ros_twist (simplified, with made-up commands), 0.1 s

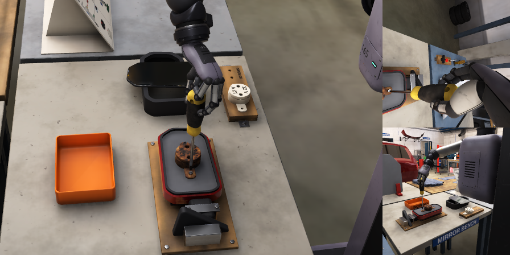R 456 14 238, 27 17 -95, -54 84 0, 26, tips 12 17 104, 21 55 105, 5 56 105, -8 36 46. Base. Camera 665 871 969, -17 -73 -67, -98 18 6

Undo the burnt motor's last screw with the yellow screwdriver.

twist: {linear: {x: -0.002, y: -0.002, z: -0.025}, angular: {x: 0.00, y: 0.00, z: 0.00}}
gripper: {position: 0.011}
thumb: {thumb_x: 0.000, thumb_y: 0.000, thumb_z: 0.000}
index: {index_x: 0.000, index_y: 0.000, index_z: 0.000}
middle: {middle_x: 0.000, middle_y: 0.000, middle_z: 0.000}
ring: {ring_x: 0.000, ring_y: 0.000, ring_z: 0.000}
cmd_vel: {linear: {x: 0.000, y: 0.000}, angular: {z: 0.00}}
